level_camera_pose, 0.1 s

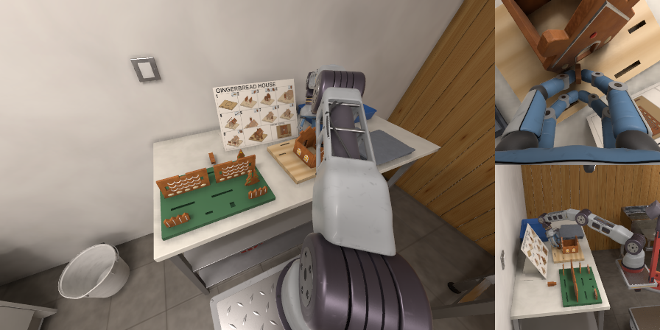R 296 473 707, -7 90 -42, -99 -2 11, 3, tips 18 -8 147, 18 11 147, -18 7 146, -18 -4 146. Base. Camera 531, 0 69 72, 100 0 0
R574618427493590458401498511003t500500500i500500500m500500500r500500500 B500500500

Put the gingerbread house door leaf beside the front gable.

R574618427493590458401498511001t500499500i500501500m500501500r500499500
